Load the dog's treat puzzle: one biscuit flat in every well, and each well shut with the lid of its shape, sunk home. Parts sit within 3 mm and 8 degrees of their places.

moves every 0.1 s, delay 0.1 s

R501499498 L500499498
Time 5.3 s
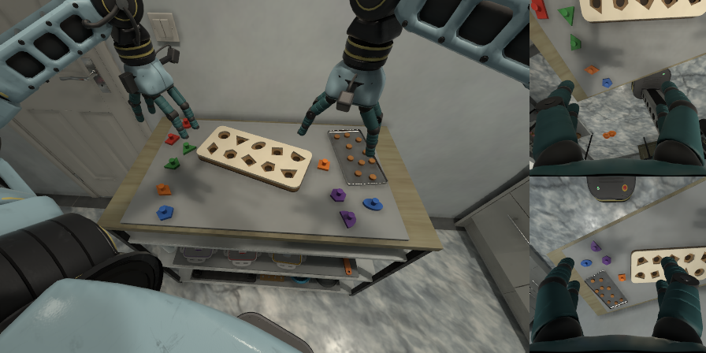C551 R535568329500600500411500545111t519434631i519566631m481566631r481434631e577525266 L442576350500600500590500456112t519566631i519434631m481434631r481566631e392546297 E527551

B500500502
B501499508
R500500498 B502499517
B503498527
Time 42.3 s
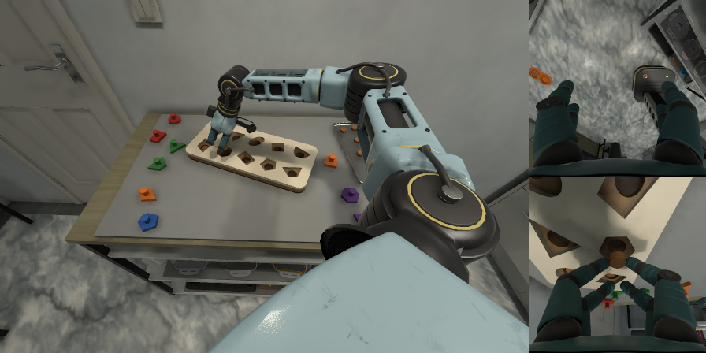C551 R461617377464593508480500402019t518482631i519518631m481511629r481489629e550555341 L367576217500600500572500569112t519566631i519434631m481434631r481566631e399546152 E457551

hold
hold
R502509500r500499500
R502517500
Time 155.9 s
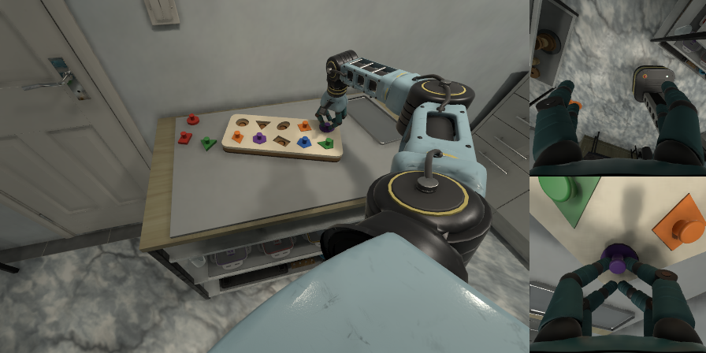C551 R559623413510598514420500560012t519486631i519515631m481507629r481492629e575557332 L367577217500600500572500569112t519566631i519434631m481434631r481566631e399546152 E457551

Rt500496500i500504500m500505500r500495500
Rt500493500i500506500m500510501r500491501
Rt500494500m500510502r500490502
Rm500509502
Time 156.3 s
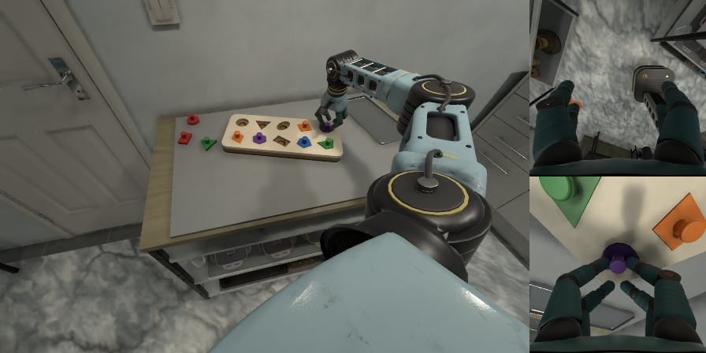C551 R559623412511598514420500560023t519480631i519520631m481515630r481485630e575557332 L367577217500600500572500569112t519566631i519434631m481434631r481566631e399546152 E457551

Rt500498500r500495501
Rt501500500
Rt500499500i500502500m500504500r500496500
R500495499m500503500
R500490499
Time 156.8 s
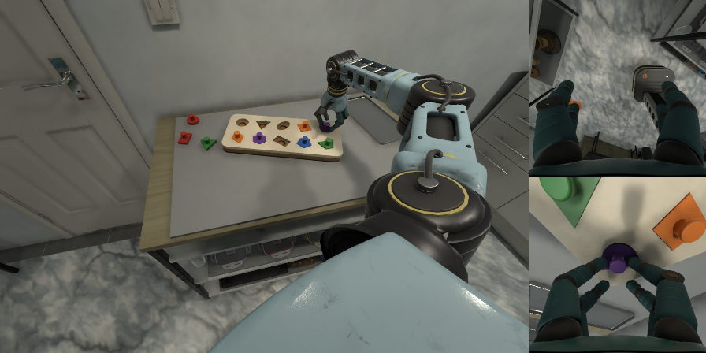C551 R559623412511598514420500560027t519478631i519522631m481521631r481479631e575557332 L367577217500600500572500569112t519566631i519434631m481434631r481566631e399546152 E457551

R500483499
R502478498
R514477493
R529479487
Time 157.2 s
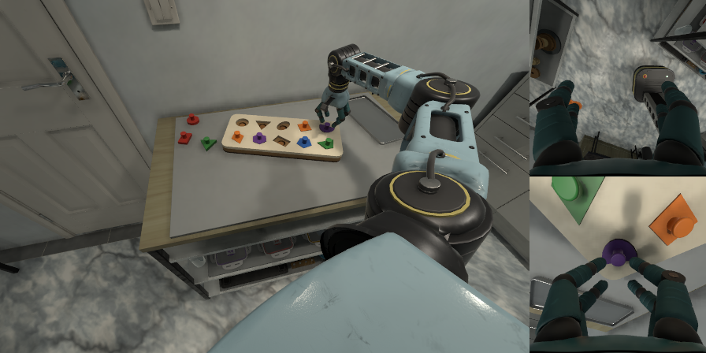C551 R559618412510598514420500560029t519477631i519523631m481522631r481477631e576556332 L367577217500600500572500569112t519566631i519434631m481434631r481566631e399546152 E457551

R548485479
R563490472
R573495468e539488465
R577497466499501500500e536490463
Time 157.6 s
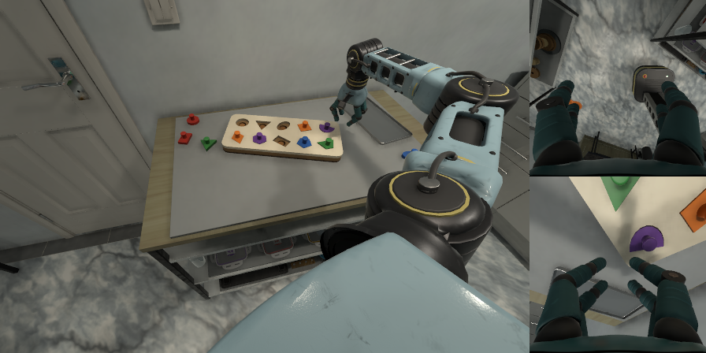C551 R573614407511598515420500560029t519477631i519523631m481522631r481477631e584553326 L367577217500600500572500569112t519566631i519434631m481434631r481566631e399546151 E457551

R578499465e531491464
R578500465e527493464
R579500464
R579500465500501500500
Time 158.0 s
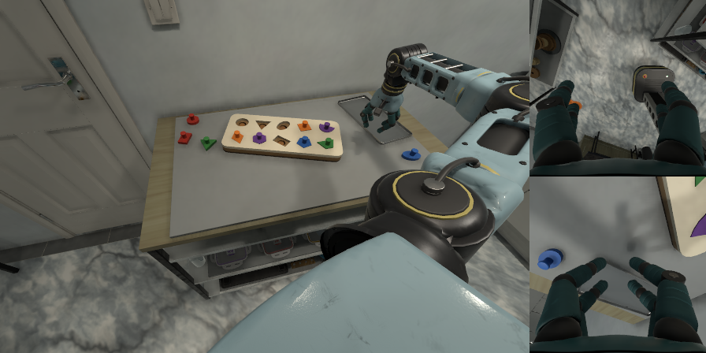C551 R600614396510598514420500560029t519477631i519523631m481522631r481477631e596549312 L367577217500600500572500569112t519566631i519434631m481434631r481566631e399546152 E457551

R578501465
R574504467
R562509472e508502484
R547513478e505505490
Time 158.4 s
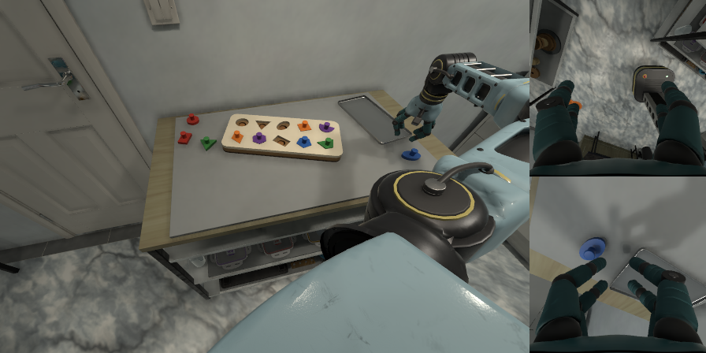C551 R620614387510598514421500561029t519477631i519523631m481522631r481477631e600548306 L366577217500600500572500569112t519566631i519434631m481434631r481566631e398546152 E457551

R529511486
hold
R506503496
hold
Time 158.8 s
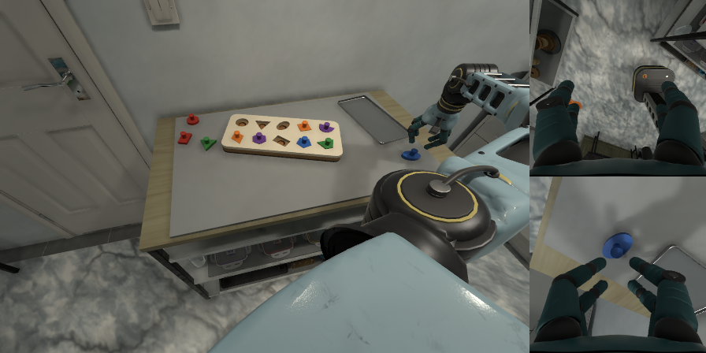C551 R629618383510598514421500561029t519477631i519523631m481522631r481477631e601550304 L366577217500600500572500569112t519566631i519434631m481434631r481566631e398546152 E457551

hold
hold
R501509501
R502519502
R502526502
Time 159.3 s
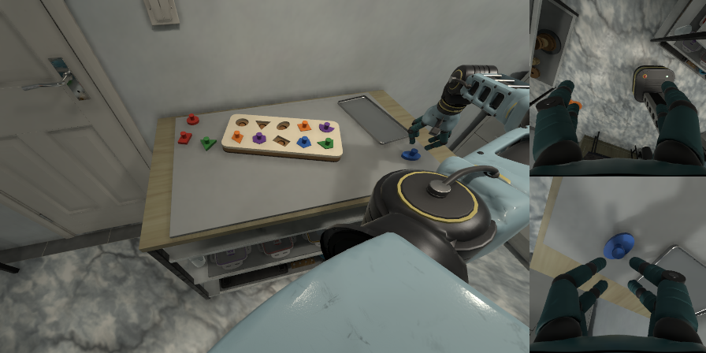C551 R630620383511598514421500561029t519477631i519523631m481522631r481477631e600550305 L366577217500600500572500569112t519566631i519434631m481434631r481566631e398546152 E457551

R501526501i500499500
R501520500t500504499i500494499m500495499r500505499
R500513499t500505500i500495500m500496500r500504500
Rt500504500i500497500m500497500
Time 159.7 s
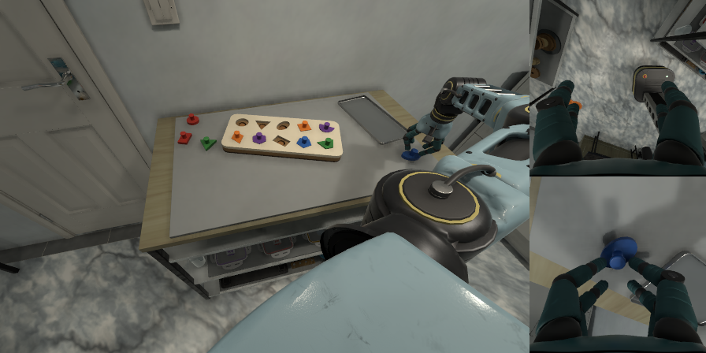C551 R630627384511598514421500561023t519480631i519520631m481520631r481480630e599552307 L366577217500600500572500569112t519566631i519434631m481434631r481566631e398546152 E457551

R500502499t500503500i500494499m500495499r500505499
Rt500504500i500496500m500496500r500503500
Rt500504500i500496500r500504500
Rt500504501i500496501m500497501r500503501
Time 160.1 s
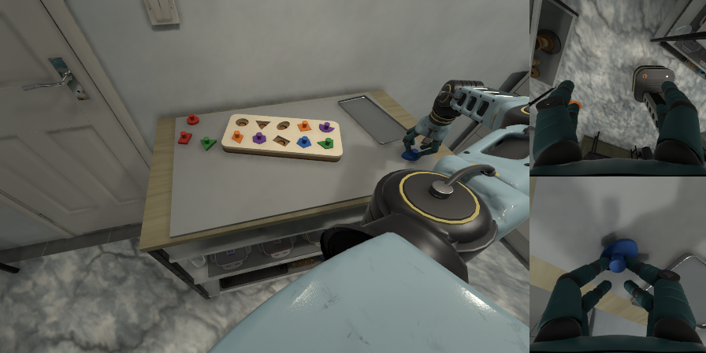C551 R630628384511598514421500561014t519485631i519515631m481516631r481484630e599552307 L366577217500600500572500569112t519566631i519434631m481434631r481566631e398546152 E457551

Rt500499500m500497500r500503500
Rt500501500i500499500m500500501r500499500
Rt500504498i500494497m500496498r500504498
Rt500506498m500495498r500505498
R500497499t500506498i500493497
R500487499i500494498
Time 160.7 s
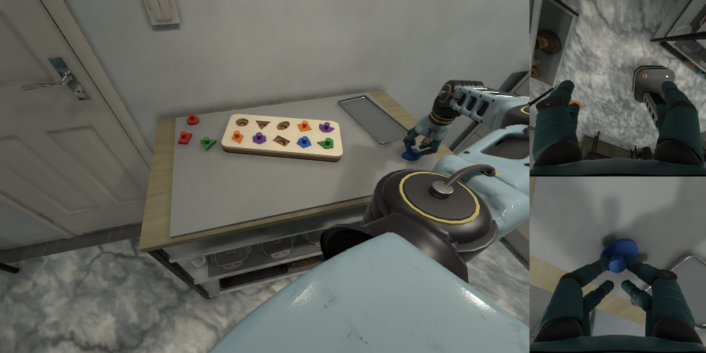C551 R630628384511598514421500561012t519486631i519514631m481511630r481489629e599552307 L366577217500600500572500569112t519566631i519434631m481434631r481566631e398546152 E457551

R498473499
R489456502500498500500
R476446506500495500500i500493498e505490490
R455453514500490500500
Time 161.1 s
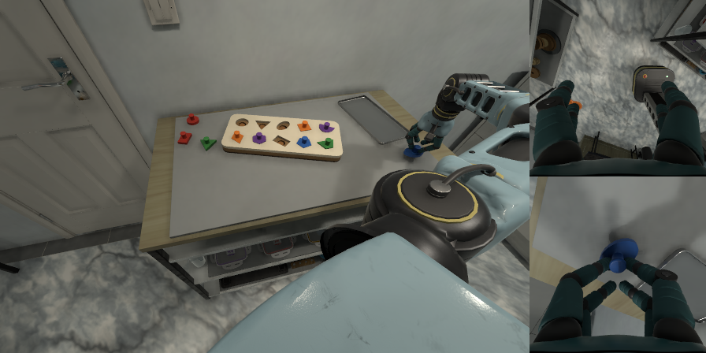C551 R629622384511598514421500561011t519486631i519514631m481509629r481490629e600550305 L366577217500600500572500569112t519566631i519434631m481434631r481566631e398546152 E457551

R436468520500486500500
R422484525500482500500
R414494527500481500500
R412498527500480500500
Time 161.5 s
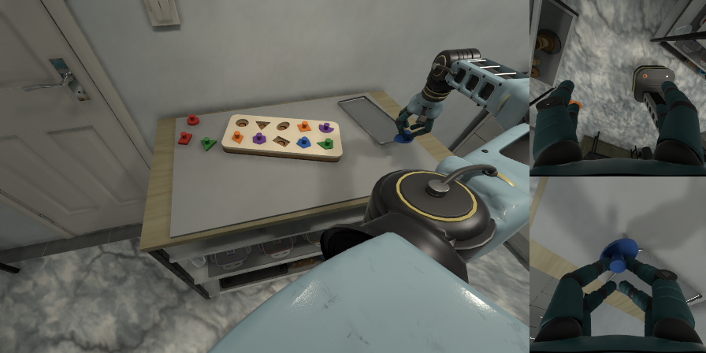C551 R610611390509598515413501549011t519486631i519514631m481509629r481490629e599548307 L366578217500600500572500569112t519566631i519434631m481434631r481566631e398546152 E457551

R411499527500480501500
R411499526500480501500
R411499526500480501500
R411499526500480501500
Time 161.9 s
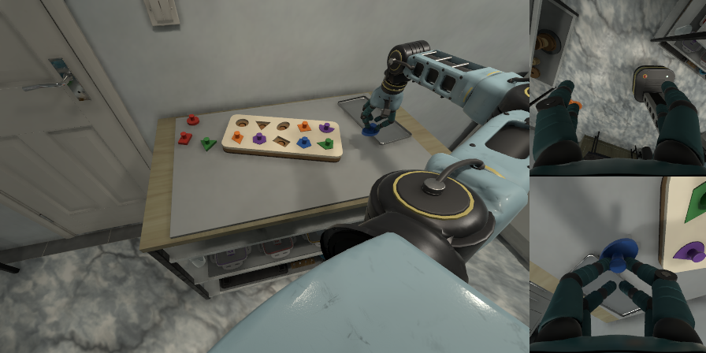C551 R587611398506598516405501532011t519486631i519514631m481509629r481490629e595549313 L367578217500600500572500569112t519566631i519434631m481434631r481566631e398546152 E457551

R411499526501480501500
R411499526501480501500
R411499526501480500500
R411499526501480500500
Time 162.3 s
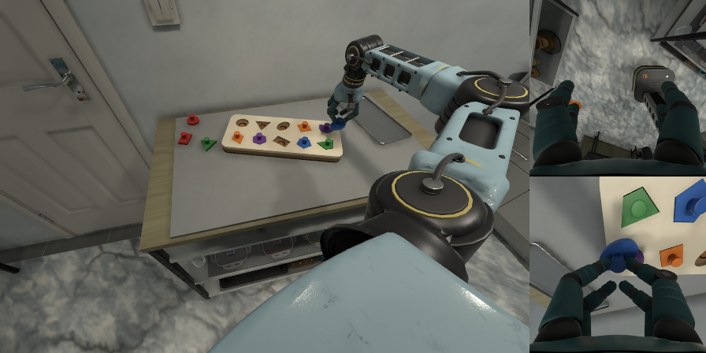C551 R557611407502599517400500509011t519486631i519514631m481509629r481490629e582554327 L367578217500600500572500569112t519566631i519434631m481434631r481566631e399546152 E457551

R411500526501480500500
R412503525501480500500e434508533
R417508523501481501500
R436517517501485500500
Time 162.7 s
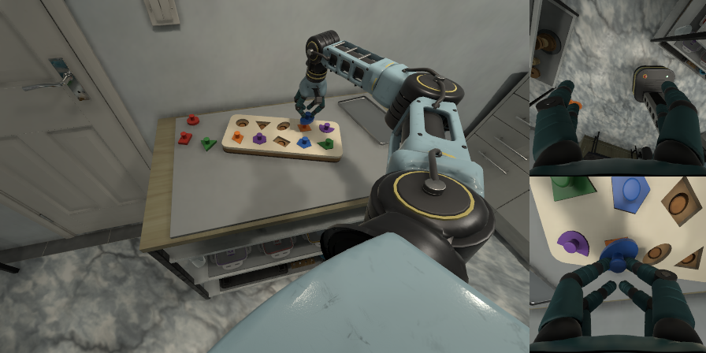C551 R533611414499599517400500491011t519486631i519514631m481509629r481490629e568557336 L367578217500600500572500569112t519566631i519434631m481434631r481566631e399546151 E457551

R458524511
R480522505501495500500
hold
R499506500
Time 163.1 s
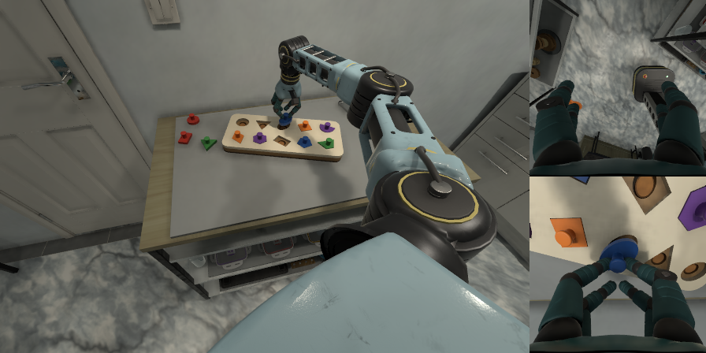C551 R517617418497599516402500478011t519486631i519514631m481509629r481490629e553558340 L367577217500600500572500569112t519566631i519434631m481434631r481566631e399546151 E457551

hold
hold
hold
hold
